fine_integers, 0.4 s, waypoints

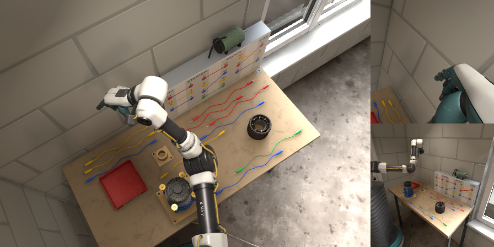R 460 -516 506, 22 22 -95, 97 -7 21, 72, tips 15 -12 123, 15 106 124, 6 44 75, -10 40 67, -21 39 60. Base. Camera 53 -216 1418, 17 -35 -92, -94 -34 -5
46023,-51598,50575,-22406,-21364,-4994,7195,1509,-1227,12299,1530,10556,12375,598,4380,7456,-1000,4002,6662,-2102,3875,5982,0,0,0

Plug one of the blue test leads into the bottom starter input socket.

57720,-43969,44440,-21951,-20588,-5753,7168,1492,-1201,12307,1559,10563,12422,584,4326,7511,-1007,4023,6647,-2069,3864,5987,-2,-14,0
